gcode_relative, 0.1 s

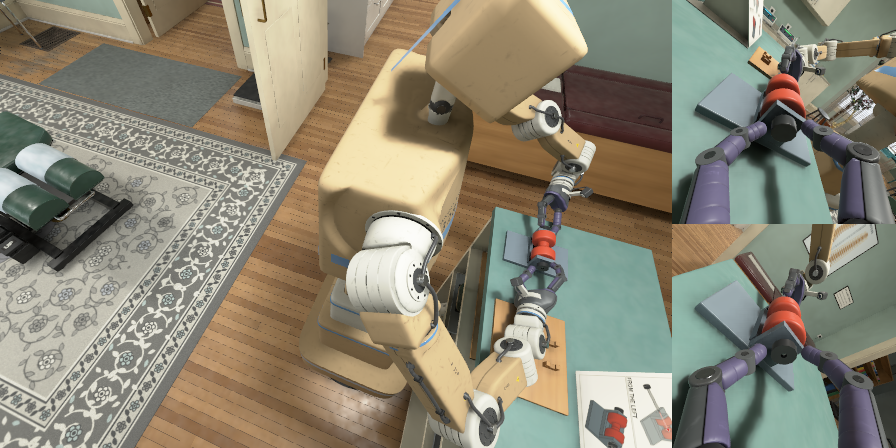R 404 73 911, 20 97 -13, 59 -2 81, 36, tips 0 -26 146, 0 26 146. L 410 214 912, -17 -97 -17, -74 2 67, 36, tips 0 26 146, 0 -26 147. Base. Camera 21 -482 1656, -19 53 -82, 93 37 2

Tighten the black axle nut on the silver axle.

T1 G91 G1 X0.0 Y0.0 Z0.0 A0.0 B0.0 C0.0 S36.4
